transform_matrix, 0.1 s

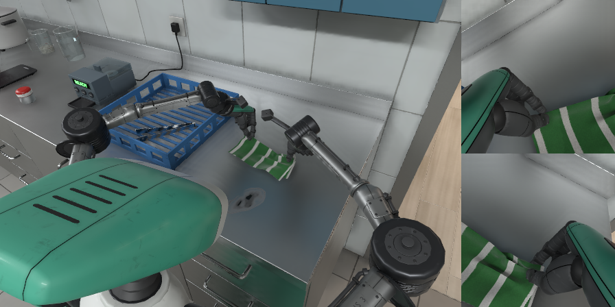R 678 -8 36, 0 26 -97, 100 -3 -1, 0, tips 16 36 125, 17 51 126, 6 45 65, -10 42 58, -22 41 53. L 703 150 42, -1 -25 -97, -100 9 -1, 0, tips 16 -39 125, 17 -53 126, 6 -45 65, -10 -42 58, -22 -41 53. Camera 34 -266 652, 60 45 -66, 55 -83 -7
right matrix: 0.032 0.999 -0.001 0.678 0.965 -0.031 0.260 -0.008 0.260 -0.009 -0.966 0.036; gripper: 0.000; thumb: 0.016 0.036 0.125; index: 0.017 0.051 0.126; middle: 0.006 0.045 0.065; ring: -0.010 0.042 0.058; little: -0.022 0.041 0.053
left matrix: -0.084 -0.996 -0.014 0.703 -0.964 0.085 -0.251 0.150 0.251 -0.008 -0.968 0.042; gripper: 0.000; thumb: 0.016 -0.039 0.125; index: 0.017 -0.053 0.126; middle: 0.006 -0.045 0.065; ring: -0.010 -0.042 0.058; little: -0.022 -0.041 0.053

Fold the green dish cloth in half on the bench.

right matrix: 0.032 1.000 0.002 0.689 0.965 -0.031 0.261 -0.008 0.261 -0.006 -0.965 0.028; thumb: 0.016 0.045 0.122; index: 0.018 0.042 0.122; middle: 0.006 0.045 0.064; ring: -0.010 0.043 0.058; little: -0.021 0.041 0.052
left matrix: -0.083 -0.997 -0.010 0.716 -0.964 0.083 -0.251 0.150 0.251 -0.011 -0.968 0.029; thumb: 0.016 -0.048 0.122; index: 0.018 -0.045 0.123; little: -0.021 -0.041 0.052
